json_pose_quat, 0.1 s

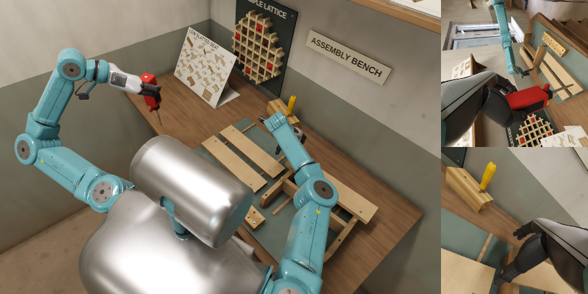R 653 -47 149, 0 0 -100, 86 -51 0, 93, tips 15 -7 125, 24 101 126, 7 101 126. L 379 382 451, 79 5 -62, -7 100 0, 36, tips 16 -21 124, 24 -72 126, 6 -71 125. Base. Camera -69 -175 959, 54 35 -77, 53 -84 0
{"right": {"position": [0.653, -0.047, 0.149], "rotation": [0.001, 0.870, 0.494, -0.001], "gripper": 0.093, "thumb": [0.015, -0.007, 0.125], "index": [0.024, 0.101, 0.126], "middle": [0.007, 0.101, 0.126]}, "left": {"position": [0.379, 0.382, 0.451], "rotation": [0.438, -0.031, 0.898, 0.014], "gripper": 0.036, "thumb": [0.016, -0.021, 0.124], "index": [0.024, -0.072, 0.126], "middle": [0.006, -0.071, 0.125]}, "base": [0.000, 0.000, 0.000]}

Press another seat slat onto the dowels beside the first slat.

{"right": {"position": [0.652, -0.047, 0.150], "rotation": [0.001, 0.869, 0.494, 0.000], "middle": [0.006, 0.101, 0.126]}, "left": {"position": [0.379, 0.382, 0.452], "gripper": 0.020, "thumb": [0.020, -0.057, 0.111], "index": [0.021, -0.052, 0.120], "middle": [0.006, -0.053, 0.118]}, "base": [0.001, 0.003, 0.109]}
